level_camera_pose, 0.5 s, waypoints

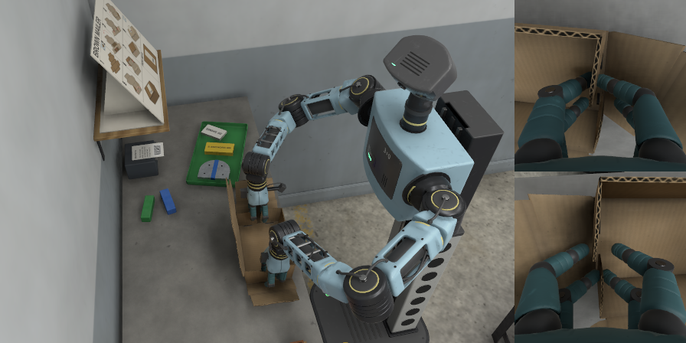R -10 1199 968, 0 100 -8, 15 -8 -99, 25, tips 18 -21 131, 19 21 131, -19 7 129, -19 -6 129. L 31 1212 752, -15 99 7, 19 9 -98, 0, tips 17 1 127, 19 -11 131, -19 -22 131, -19 26 131. Base. Camera 1249, -1 72 70, 100 1 0
R497800492500600492515492401025t500500500i500500500m500500500r500500500 L508803438485599507519509402000t500500500i500500500m500500500r500500500 B500500500

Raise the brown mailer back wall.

R498801492501600492515492402000t500517498i500488499m500490496r500508497 L508804438485599506519509402000t501481488i500542468r500501500
